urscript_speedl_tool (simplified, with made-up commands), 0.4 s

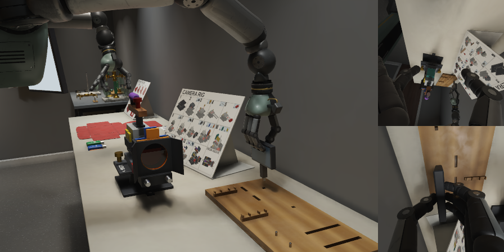R 200 270 959, 1 100 0, -94 1 -34, 9, tips 0 -14 144, 23 13 146, 0 13 147, -23 13 146. L -305 131 1440, 24 88 -41, 86 1 51, 80, tips 0 49 145, 23 -102 129, 0 -48 146, -23 -99 133. Base. Camera 406, -1 21 98, 100 5 0

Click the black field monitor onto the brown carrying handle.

right: speedl(in_tool([-0.072, 0.123, -0.142, 0.00, -0.02, 0.00]), a=5)
right: rq_move(255)
right: set_thumb([0.000, 0.000, 0.000])
right: set_index([0.000, 0.000, 0.000])
right: set_middle([0.000, 0.000, 0.000])
right: set_ring([0.000, 0.000, 0.000])
left: speedl(in_tool([0.000, 0.000, 0.000, 0.00, 0.00, 0.00]), a=5)
left: rq_move(93)
left: set_thumb([0.000, 0.000, 0.000])
left: set_index([0.000, 0.000, 0.000])
left: set_middle([0.000, 0.000, 0.000])
left: set_ring([0.000, 0.000, 0.000])
set_base([0.000, 0.000, 0.000])
